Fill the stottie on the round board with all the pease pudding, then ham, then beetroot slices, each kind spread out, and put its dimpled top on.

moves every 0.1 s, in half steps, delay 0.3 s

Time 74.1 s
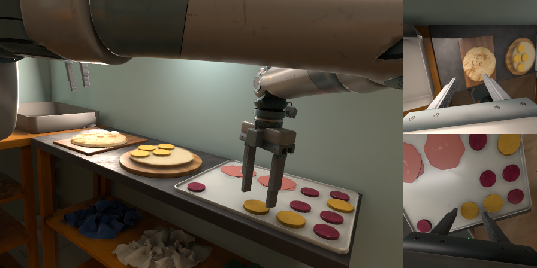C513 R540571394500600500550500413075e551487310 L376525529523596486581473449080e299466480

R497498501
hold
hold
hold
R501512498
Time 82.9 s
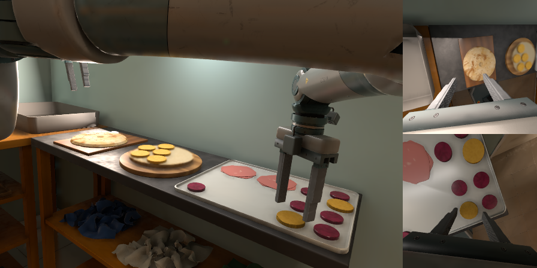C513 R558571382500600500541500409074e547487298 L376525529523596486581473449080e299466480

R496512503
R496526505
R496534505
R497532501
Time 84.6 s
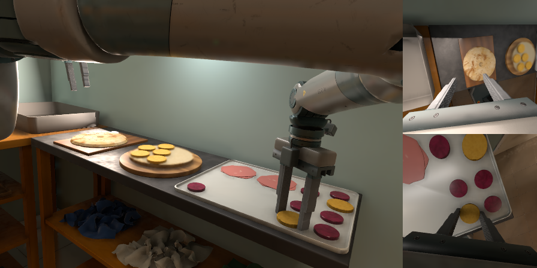C513 R558577382499600500541500409059e548488301 L376525529523596486581473449080e299466480

hold
hold
R498496499
hold
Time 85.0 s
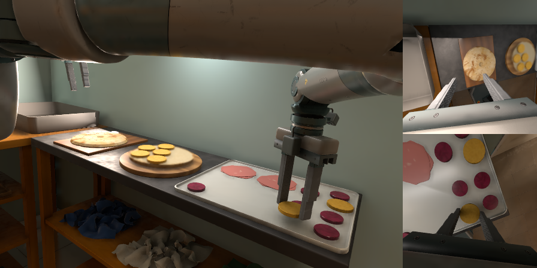C513 R558571382499600500541500409059e547487299 L376525529523596486581473449080e299466480

hold
hold
hold
R496498500
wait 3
R481494522
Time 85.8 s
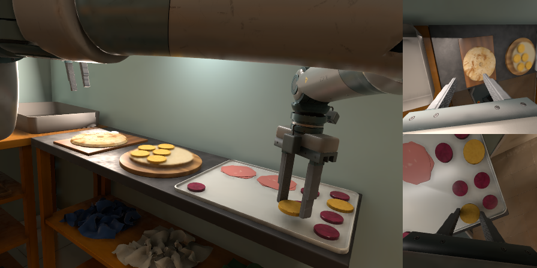C513 R557570382499600500541500409059e547487299 L376525529523596486581473449080e299466480

R462490546
R440486578
R427486596501502498500
R417484607
R415484612500502500500
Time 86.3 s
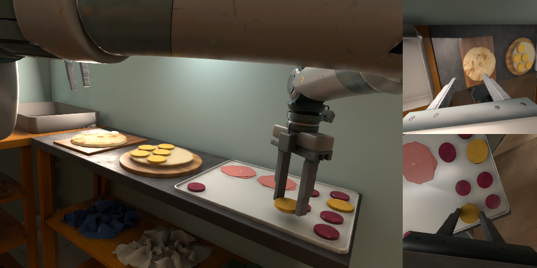C513 R555570386499600500541500409059e548487302 L376525529523596486581473449080e299466480

R415482612e522494633 Le504504502
R415482612
R415482610502502501500
R414482609
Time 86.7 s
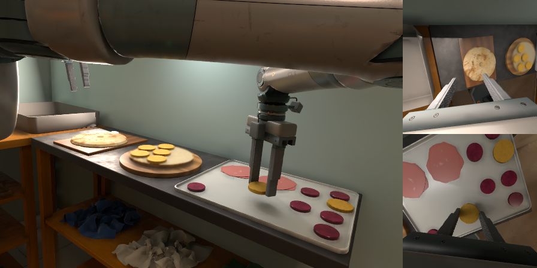C513 R542568403500600500540500408059e553487320 L376526529523596486581473449080e299466480

R414484609502502501500
R415484610
R415486612500502500500e477492644
R415488612e467492642
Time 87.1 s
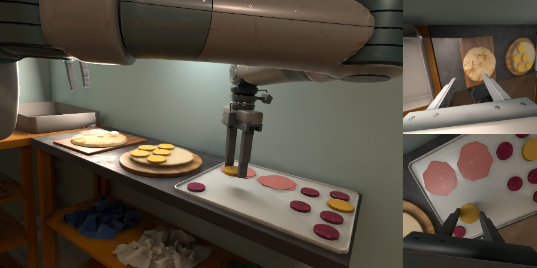C513 R528565423500600500539500408059e555486343 L376526529523596486581473449080e299466480

R415492612e461494639
R415496610503502499500e454500631
R415496610e447502628
R416498608e438502628
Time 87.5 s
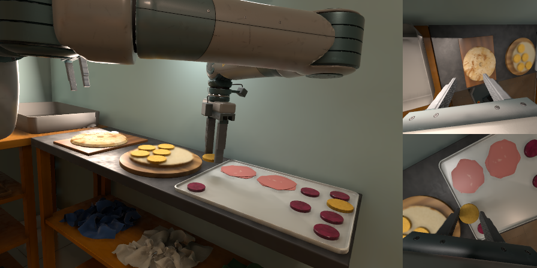C513 R515563439500600499538499408059e552485367 L376525529523596486581473449080e299466480

R421506604502502501500e436506618
R431518591
R453532560
R478540527
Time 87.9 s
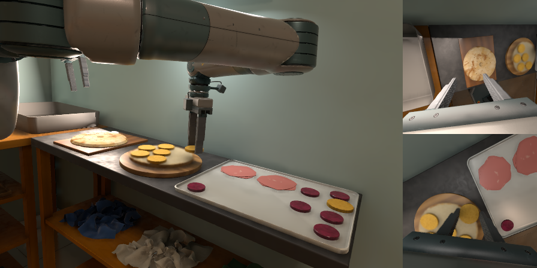C513 R501563459500600499537499407059e543485389 L376526529523596486581473449080e299466480

R496530505
R501516498503500499507
hold
R499500497500500500500
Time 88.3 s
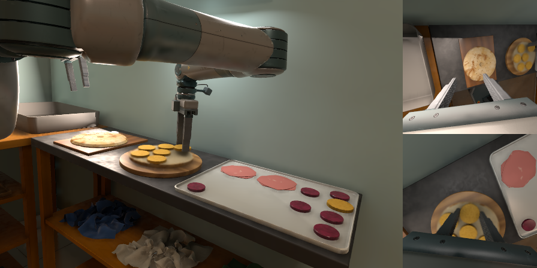C513 R489567474500600499536499407059e535487403 L376526529523596486581473449080e299466480

hold
hold
hold
hold
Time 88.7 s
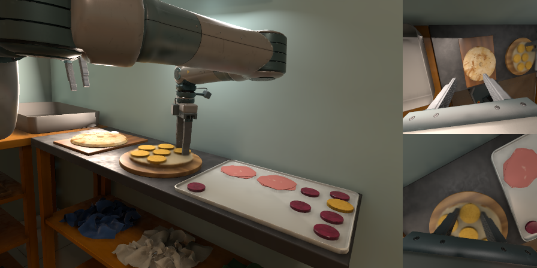C513 R489570474500600500536500407066e535489403 L376525529523596486581473449080e299466480

hold
R502498496
hold
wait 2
R501498498
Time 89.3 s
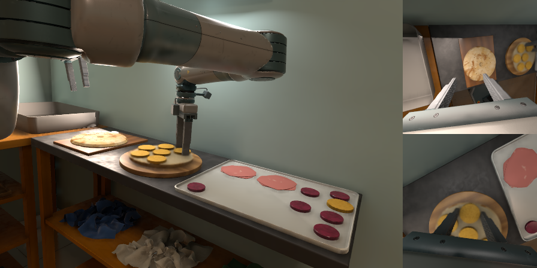C513 R490570474500600500536500407066e535489403 L376526529523596486581473449080e299466480

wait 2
R505474494
R515452487
R547450467500504500500
R579468443500508500504
R605488426500512500500
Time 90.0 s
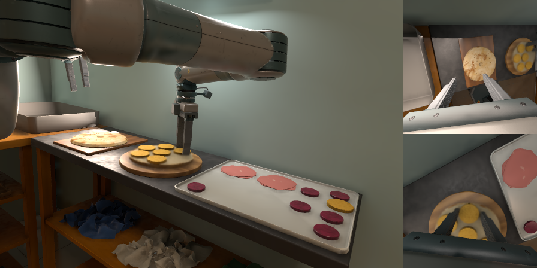C513 R490568473500600500536500407066e535488402 L376526529523596486581473449080e299466480

R614496422500512500500
R616500421500512500500e549498399
R614502422500510500500e542500400
R614504422500510500500e537500400
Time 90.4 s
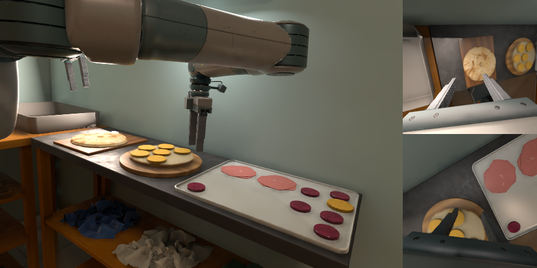C513 R504563464500600500532500405070e542485391 L376526529523596486581473449080e299466480

R612506421500510500505e531506404
R614508420498512499500e526504406
R614510422498512499500e520504409
R614510422498512499500e515504414
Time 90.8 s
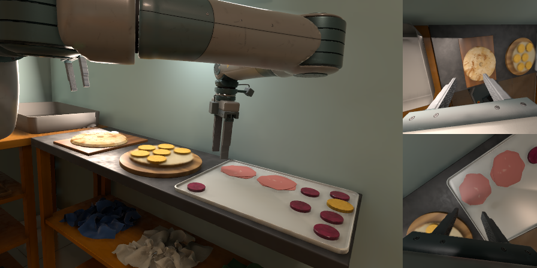C513 R523563451499600500526501403070e550485373 L376526529523596486581473449080e299466480

R612510421501510498500e512504417
R612510421501510498500
R612510421501510498500
R611510423498512499500
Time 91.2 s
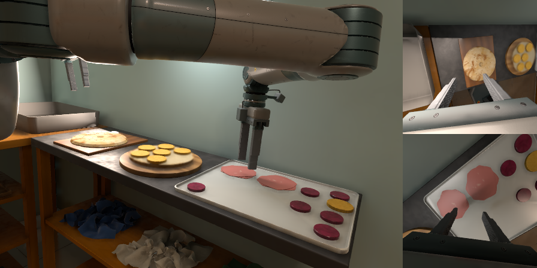C513 R541565439499600500520500402075e554486356 L376525529523596486581473449080e299466480

R611510423498512499500
R612510421498512499500
R612508421501510498500
R611508423501510498500
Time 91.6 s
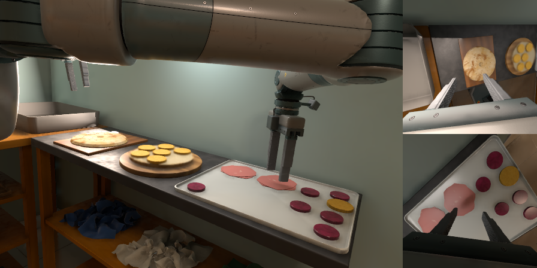C513 R563568424499600500513500401075e555487341 L376525529523596486581473449080e299466480

R608508424501510498500
R592508434498510499500
R572504448499508497500
R542502469
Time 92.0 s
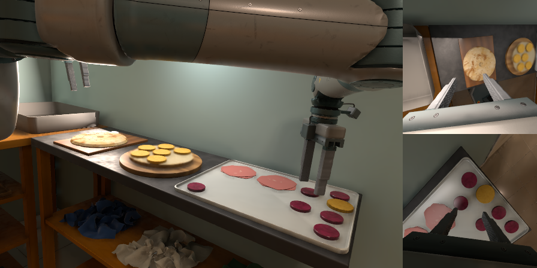C513 R582570411499600500506500400075e555488332 L376525529523596486581473449080e299466480

hold
hold
R498496499
R498496499500500500500
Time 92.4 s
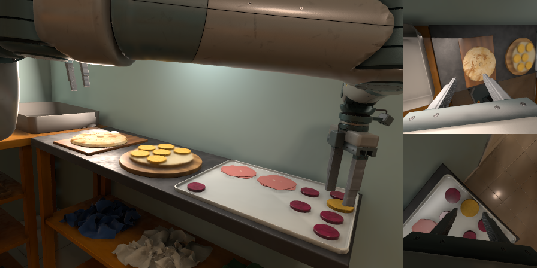C513 R594571403500600500502500400075e555488329 L376525529523596486581473449080e299466480

hold
hold
R496512503
R496526505
R496534503
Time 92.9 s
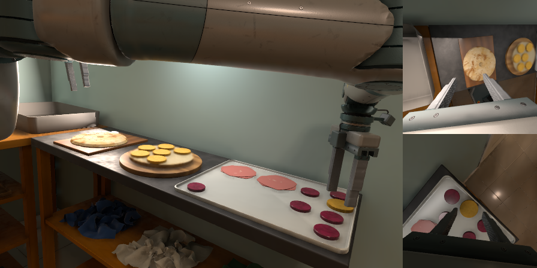C513 R595571403500600500502500400075e555488329 L376525529523596486581473449080e299466480

R497530501
R498518499e503496512
Re501496512
hold
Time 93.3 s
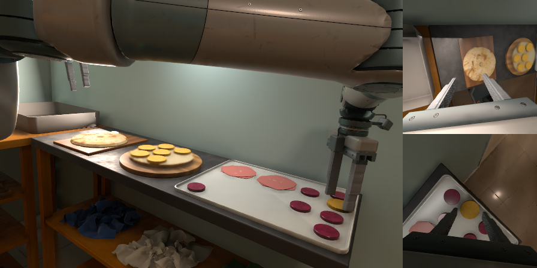C513 R594575403500600500502500400075e555489330 L376525529523596486581473449080e299466480

hold
hold
R498498499500500500484
hold
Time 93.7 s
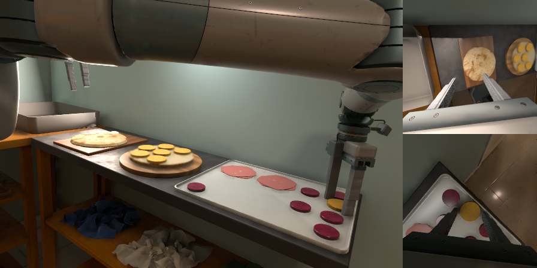C513 R595577404500600500502500400075e555489331 L376525529523596486581473449080e299466480

hold
R496498498500500500497
hold
hold
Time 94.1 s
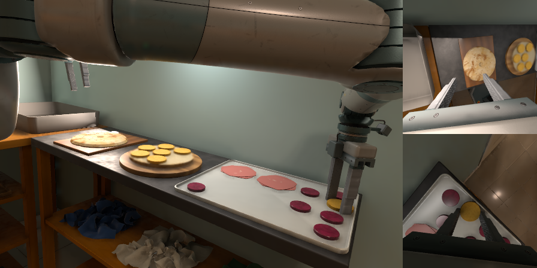C513 R595577403500600500502500400059e555489331 L376525529523596486581473449080e299466480

R498494499
R498482499
R498468499
R498460499
R496458498
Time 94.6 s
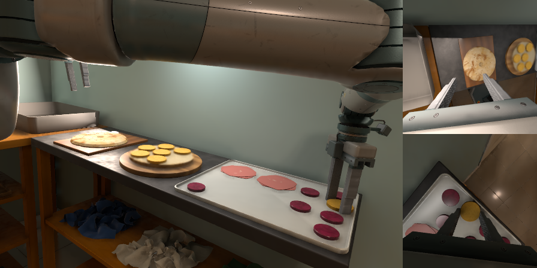C513 R594577403499600500502500400057e555489331 L376525529523596486581473449080e299466480

R498470499
hold
hold
hold
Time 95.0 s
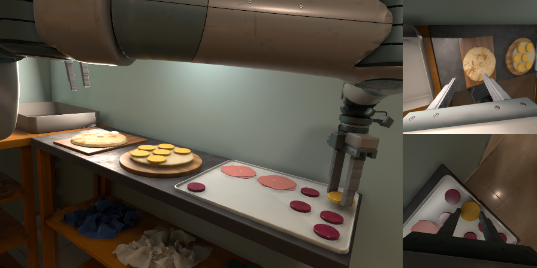C513 R595572404500600500502500400057e555488330 L376525529523596486581473449080e299466480

hold
hold
R496496500
hold
R496496500
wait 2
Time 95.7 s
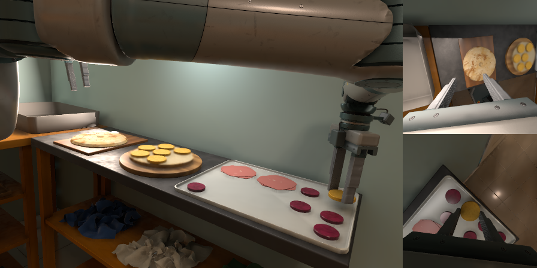C513 R595570403499600500502500400057e555488329 L376525529523596486581473449080e299466480

R496496498
hold
R484494506
R462494515501498498500
R431490531501496498500
R406488543500494500500
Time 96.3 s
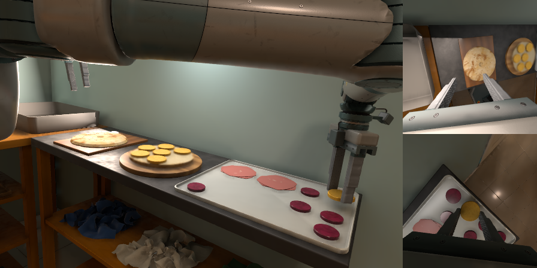C513 R594570404499600500502500400057e555488329 L376525529523596486581473449080e299466480

R388486552500492500500
R380486555500490500500
R377486556500492500500
R377486556499492502500e504494546
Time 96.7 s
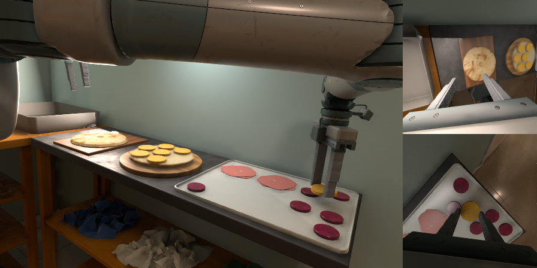C513 R583569409500600500504500400057e555488329 L376525529523596486581473449080e299466480

R376486558501492503500e503492553
R377486556501492503500e502492561
R377486556502492501500e499496566
R377484556500492500500e499496575
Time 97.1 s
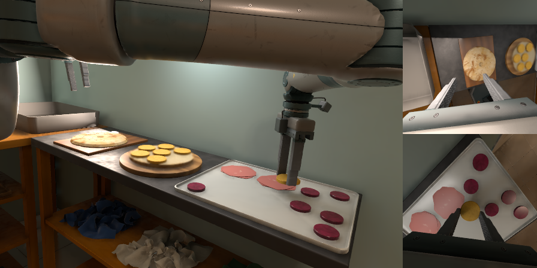C513 R562567419501600500510500400057e555487334 L376525529523596486581473449080e299466480

R377484556500492500500e496496582
R377486556499492502500e492496590
R377486556499492502500e489496592
R377488556501492503500e484496597
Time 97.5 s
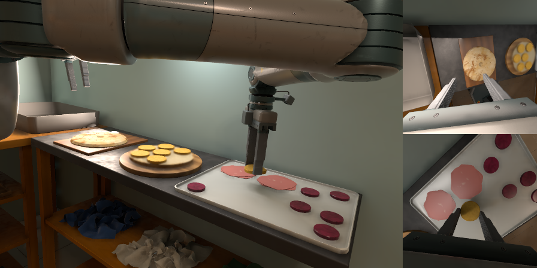C513 R541565429501600500514500401057e555486344 L376525529523596486581473449080e299466480

R377488556502492501500
R377490556502492501500
R377494556500492500500
R377496556499492502500
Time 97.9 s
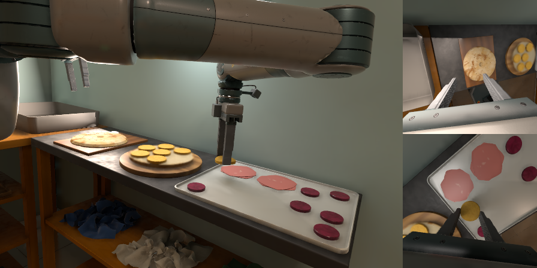C513 R520563439500600500519500402057e554485359 L376526529523596486581473449080e299466480

R383504552499492502500e458504609
R395514547502492501500e456506599
R421526535502494501500
R453536519
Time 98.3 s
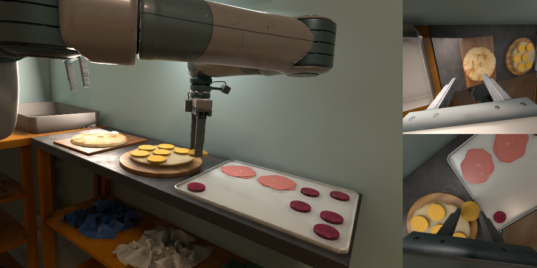C513 R499562449500600499524499403057e549485378 L376526529523596486581473449080e299466480

R483534507
R498522499
R501508498500500500509
R501500498
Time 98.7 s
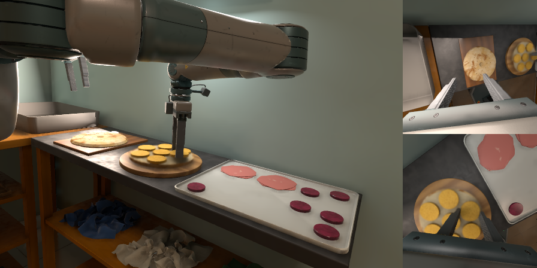C513 R487566455500600500527500404057e542487391 L376526529523596486581473449080e299466480

hold
hold
hold
hold
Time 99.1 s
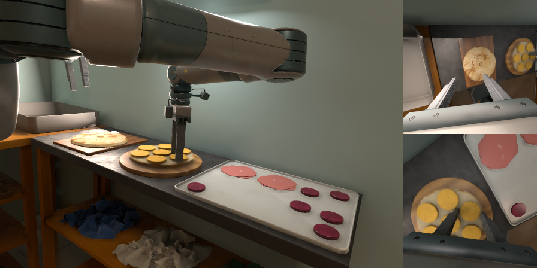C513 R486569455500600500527500404066e542489392 L376525529523596486581473449080e299466480

hold
hold
R501500498
R502500496
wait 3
R505472498502498501500
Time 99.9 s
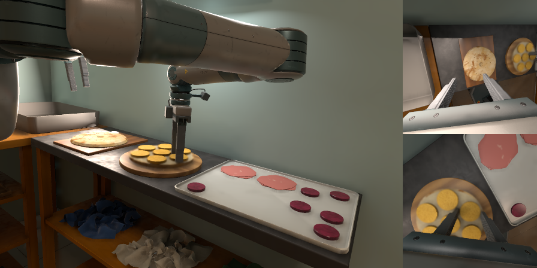C513 R487570455500600500527500404066e542489392 L376526529523596486581473449080e299466480

R515452501502494501491
R547450503500482500500
R581468504500468500493
R607488508500458500500
R618498508500454500492e520498454
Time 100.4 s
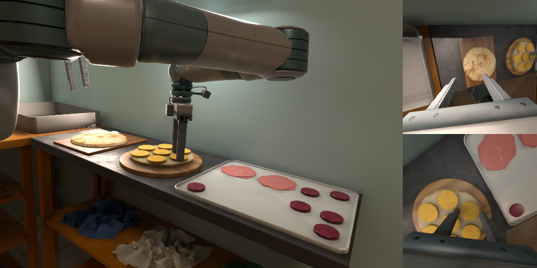C513 R488566455500600500528500404057e543487391 L376526529523596486581473449080e299466480

R618506508500454500500e514496462
R618512508501454498492e515502469
R618520508501452498500
R618528508501454498496
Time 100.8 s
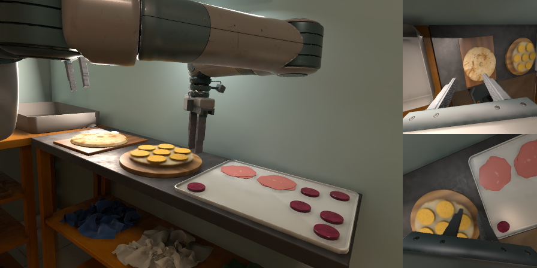C513 R503563456499600500548500412042e546486383 L376525529523596486581473449080e299466480

R604530506501460498500
R581528504501468498500
R546518502501480498500
R521508502
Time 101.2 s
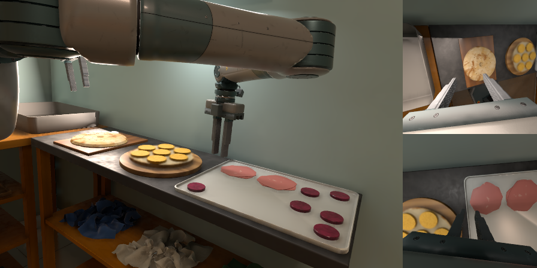C513 R524566458499600500570500429030e549486377 L376526529523596486581473449080e299466480

hold
R499498497
hold
R497500496
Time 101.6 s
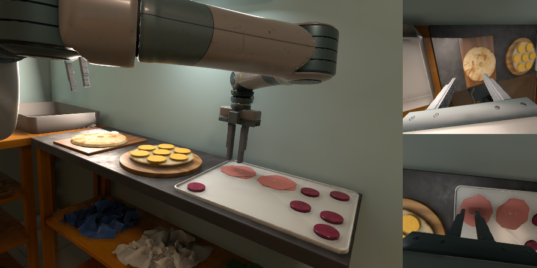C513 R535570459499600500580501440030e549489376 L376525529523596486581473449080e299466480

R495514497
R493530497
R492538498
R495536497
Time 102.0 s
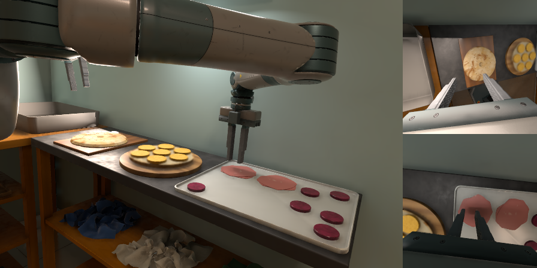C513 R535570459500600500580500440030e549489376 L376525529523596486581473449080e299466480

R496522498
hold
hold
hold
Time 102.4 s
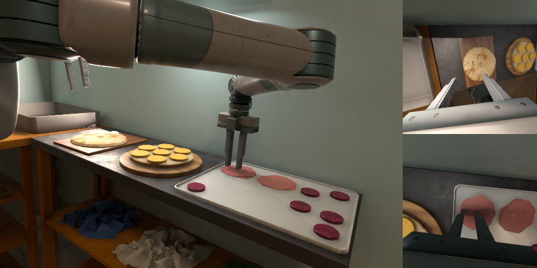C513 R534575459500600500580500440030e549491376 L376526529523596486581473449080e299466480

hold
R498502499500500500497
hold
R498502499500500500497
hold
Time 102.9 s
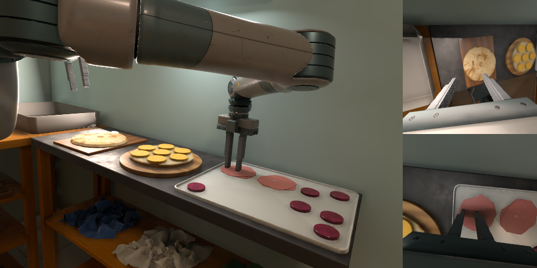C513 R534577459500600500580500440030e549492376 L376526529523596486581473449080e299466480

R499502497500500500497
hold
R499502497500500500497
hold
